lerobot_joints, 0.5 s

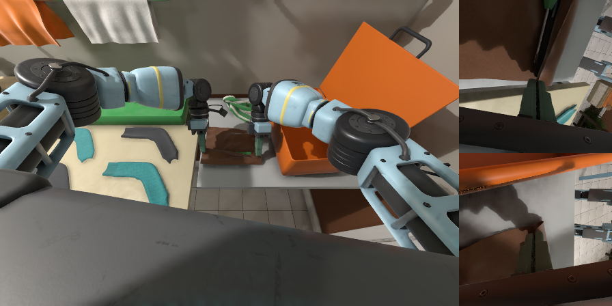R joints 106 -4 -105 38 112 -101 117, 513 -46 816, -52 -10 -85, -82 -23 53, 2. L joints 114 24 -115 69 123 -85 -43, 493 166 820, -51 -10 -85, -84 -15 52, 2. Torso joints 414. Base. Head 9 57. Camera 179 11 1307, 53 9 -84, 16 -99 0
{"right_j1.pos": 105.6, "right_j2.pos": -3.8, "right_j3.pos": -105.4, "right_j4.pos": 38.0, "right_j5.pos": 111.7, "right_j6.pos": -100.7, "right_j7.pos": 116.7, "right_grip.pos": 2, "left_j1.pos": 113.7, "left_j2.pos": 23.5, "left_j3.pos": -114.9, "left_j4.pos": 68.7, "left_j5.pos": 123.2, "left_j6.pos": -85.2, "left_j7.pos": -42.7, "left_grip.pos": 2, "t1.pos": 414.3, "forward.pos": 0.0, "left.pos": 0.0, "turn_left.pos": 0.0, "pan.pos": 9.3, "tilt.pos": 57.2}

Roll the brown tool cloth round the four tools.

{"right_j1.pos": 104.4, "right_j2.pos": -6.7, "right_j3.pos": -105.6, "right_j4.pos": 31.4, "right_j5.pos": 111.7, "right_j6.pos": -103.0, "right_j7.pos": 113.3, "right_grip.pos": 0, "left_j1.pos": 112.4, "left_j2.pos": 22.3, "left_j3.pos": -114.6, "left_j4.pos": 65.3, "left_j5.pos": 124.0, "left_j6.pos": -87.0, "left_j7.pos": -44.4, "left_grip.pos": 0, "t1.pos": 414.4, "forward.pos": 0.0, "left.pos": 0.0, "turn_left.pos": 0.0, "pan.pos": 9.2, "tilt.pos": 57.2}
